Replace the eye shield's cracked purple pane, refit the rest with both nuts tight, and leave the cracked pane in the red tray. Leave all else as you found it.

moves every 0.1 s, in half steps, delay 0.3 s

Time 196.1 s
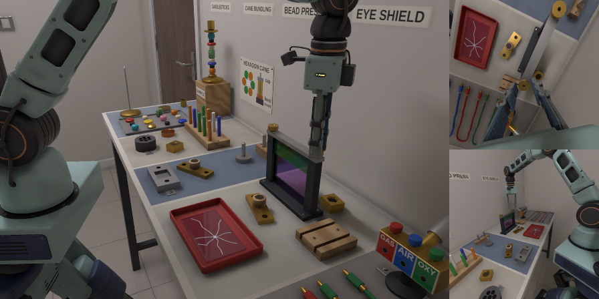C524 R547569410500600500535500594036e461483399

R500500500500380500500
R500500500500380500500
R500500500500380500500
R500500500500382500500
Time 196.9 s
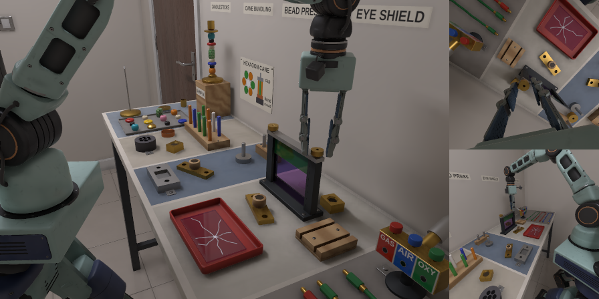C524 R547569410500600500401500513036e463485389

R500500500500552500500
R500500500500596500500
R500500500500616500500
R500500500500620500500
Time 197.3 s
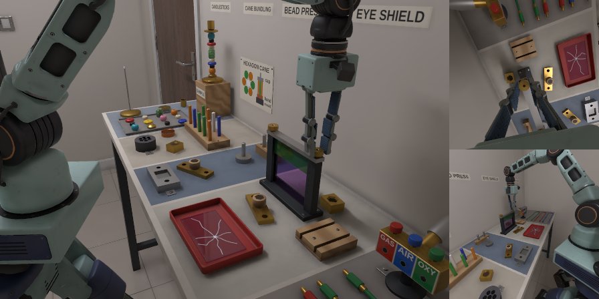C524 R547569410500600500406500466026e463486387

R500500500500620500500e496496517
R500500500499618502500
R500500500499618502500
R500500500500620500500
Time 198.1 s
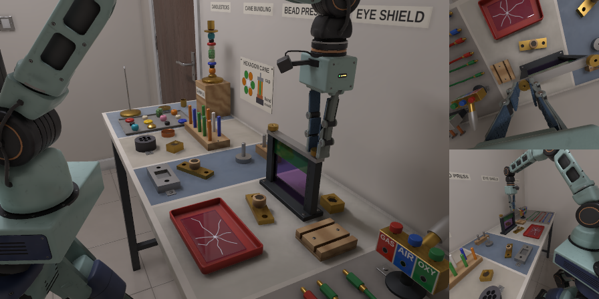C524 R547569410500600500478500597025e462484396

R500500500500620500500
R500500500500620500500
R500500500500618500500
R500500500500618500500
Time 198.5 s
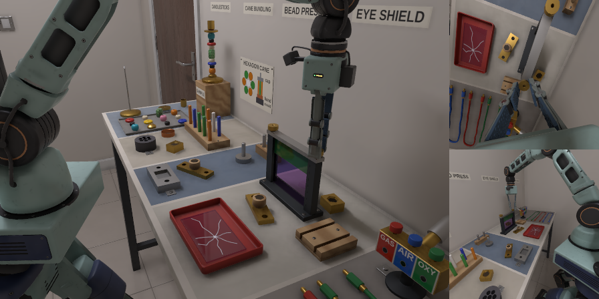C524 R547569410500600500562500579025e461483401

R500500500499618502500
R500500500499620502500
R500500500500620500500
R500500500500620500500
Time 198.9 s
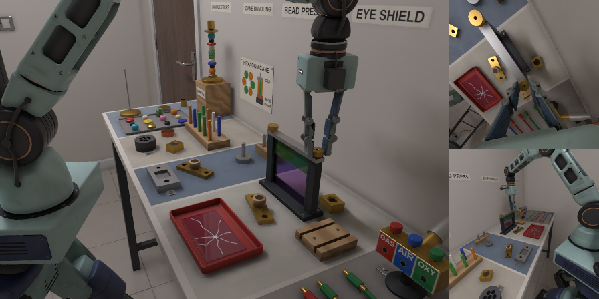C524 R547569410500600501600500500025e460483406

R500500500500620500500
R500500500500612500500e500502516
R500500500500568500500
R500500500500524500500
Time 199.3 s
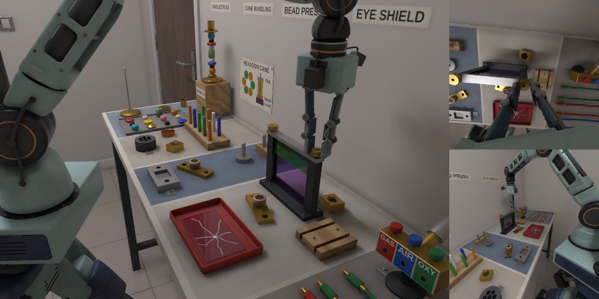C524 R547569410500600501563500422025e460484411

hold
hold
R500500500500494500510
R500500500500484500500
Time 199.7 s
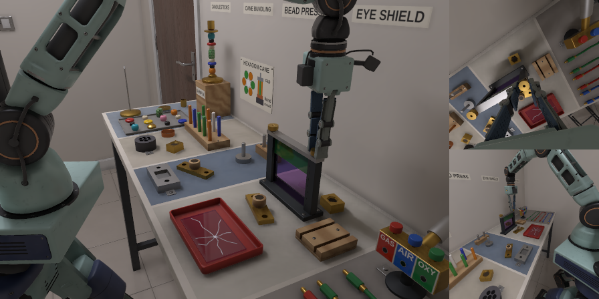C524 R547569410500600500514500401025e460484413

R500500500500448500500
R500500500500410500500
R502500501500392500500
R500500500500390500500
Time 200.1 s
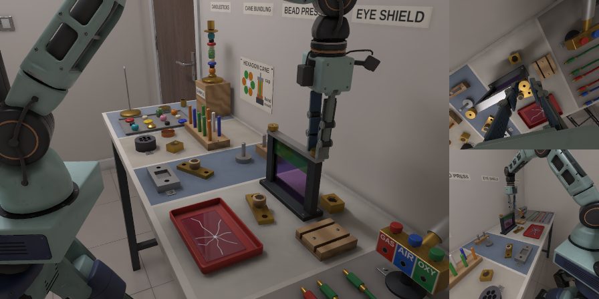C524 R547569410500600500519500402036e460484413

R500500500498390499500
R500500500500390500500
R500500500500388500500
R500500500500388500500
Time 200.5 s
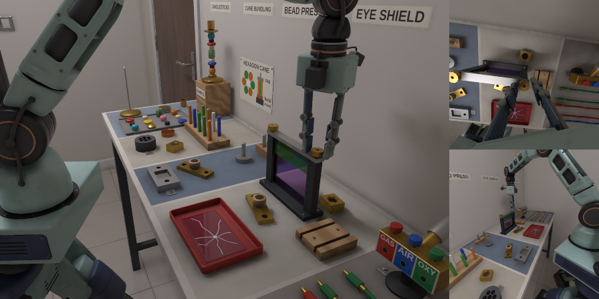C524 R547569410500600500580500441036e460484409

R498500499500390500500
R500500500500390500500
R500500500500390500500
R500500500500390500500
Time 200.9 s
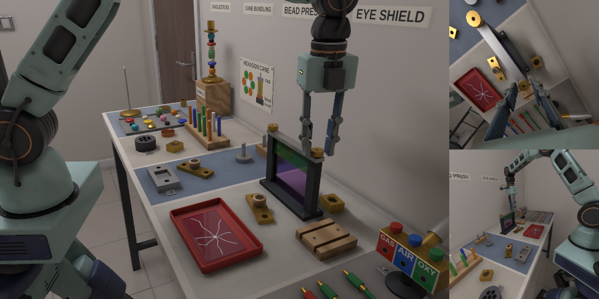C524 R547569410500600500598500520036e460483405

R500500500500390500500
R500500500500390500500
R500500500500388500500
R500500500500390500500
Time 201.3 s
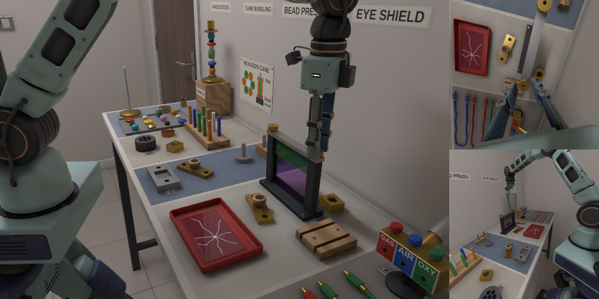C524 R547569410500600500551500586036e461483400

R500500500500390500500
R500500500500390500500
R500500500500390500500
R500500500498388499500e504506473
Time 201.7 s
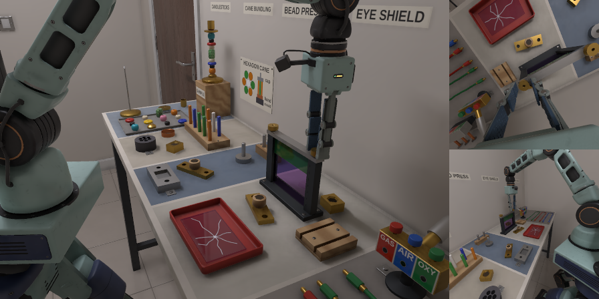C524 R547569410500600500471500596036e461484396

R500498500498388499500
R500498500500390500500
R500500500500390500500
R500502500500390500500
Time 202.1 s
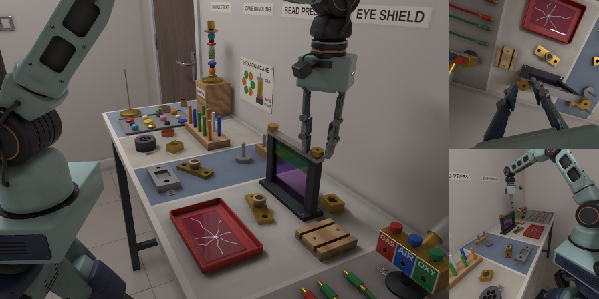C524 R547569410500600500410500543036e462485391

R500500500500390500500
R500500500500398500464
R500500500500440500500
R500500500500492500500
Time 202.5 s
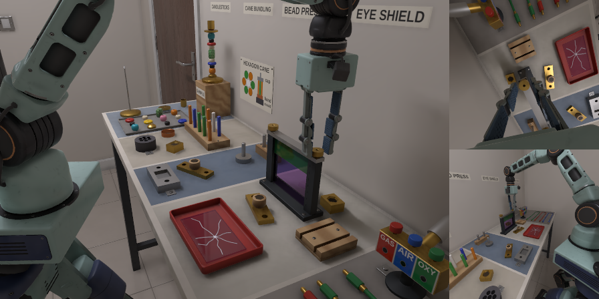C524 R547569410500600500407500462036e463486386

R500500500500552500500
R500500500500598500500
R500500500500616500500
R500500500500618500500
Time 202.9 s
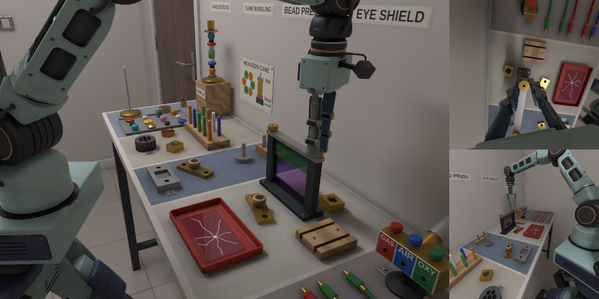C524 R547569410500600500433500426026e464487384

R500500500500620500500
R500500500500620500500
R500500500500620500500
R500500500500620500500
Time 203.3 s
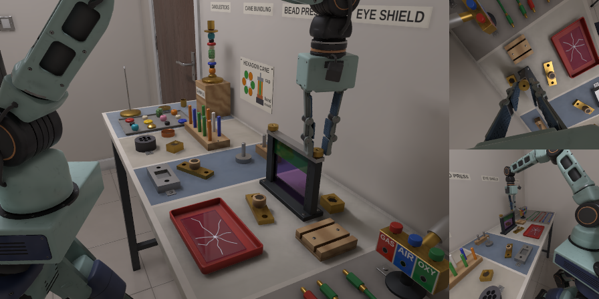C524 R547569410500600500400500497025e463485388

R500500500500618500500
R500500500500620500500
R500500500500618500500
R500498500502620501500
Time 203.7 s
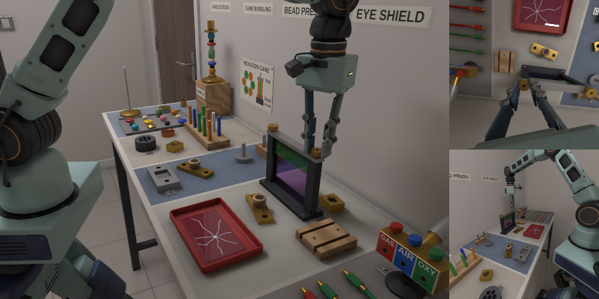C524 R547569410500600500435500576025e462484394

R500498500502620501500
R500498500500620500500e499498514
R500498500500618500500
R500498500500620500500
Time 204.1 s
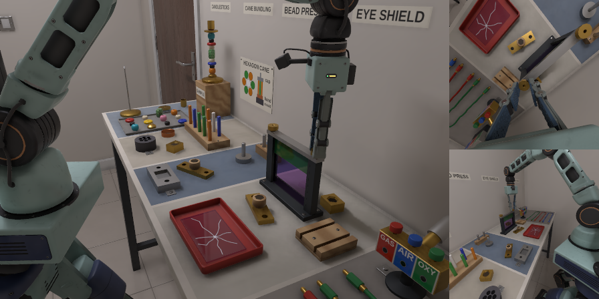C524 R547569410500600500518500598025e461483399

R500498500500620500500
R500498500498620499500
R500498500498620499500
R500498500500618500500
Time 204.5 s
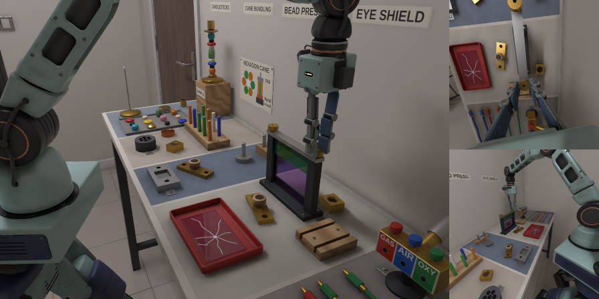C524 R547569410500600500588500547025e461483403

R500498500500620500500
R502498501500616500500
R500498500500592500500
R500498500500566500500
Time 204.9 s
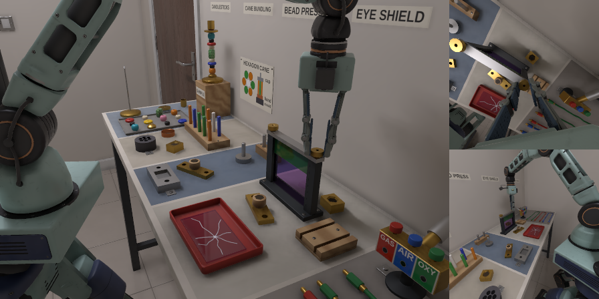C524 R547569410500600500592500460025e460483408

R500498500500542500500
R500498500500526500500
hold
hold
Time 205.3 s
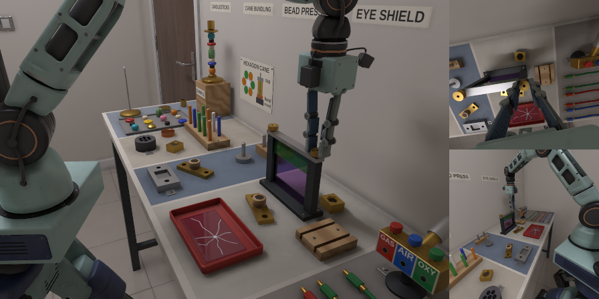C524 R547569410500600500546500411025e460484411

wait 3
R497498500
hold
hold
R497498500500502500518
hold
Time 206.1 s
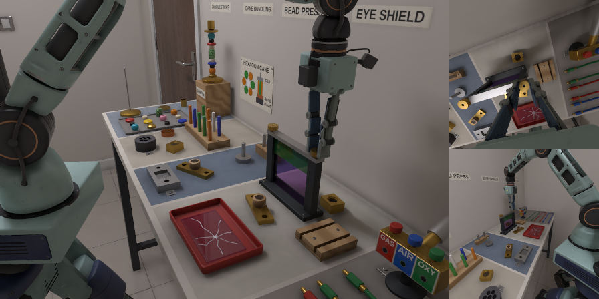C524 R547569410500600500537500407025e460484412

hold
hold
hold
R500500500
R500490500
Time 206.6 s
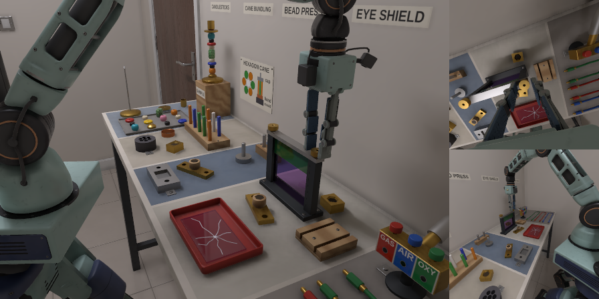C524 R546569410500600500536500407043e460484412

R500476500
R493458499499494492526
R477442497499486479500
R461438497502476466500
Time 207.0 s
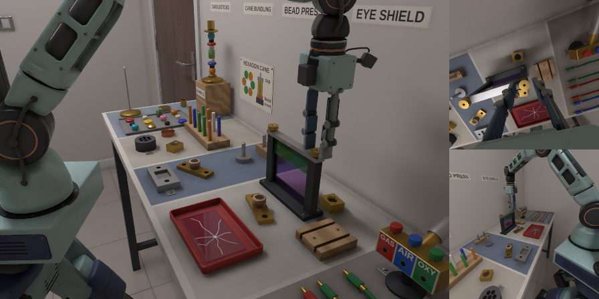C524 R546568410500600500536500407043e460484412

R453450495500470456500
R450466495497468453500
R450468495492468452500
R451470494491470454500
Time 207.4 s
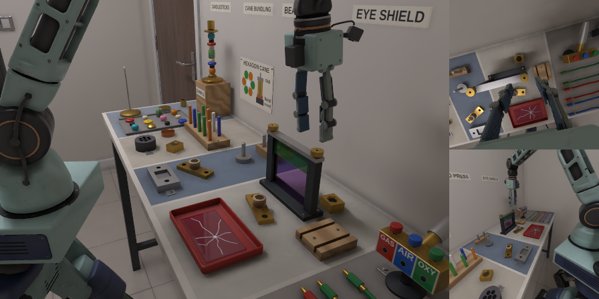C524 R542557410515599501545494411065e445474409

R455472495490472458500
R463478495489478466500
R474484497493486477500
R487492500497494487500
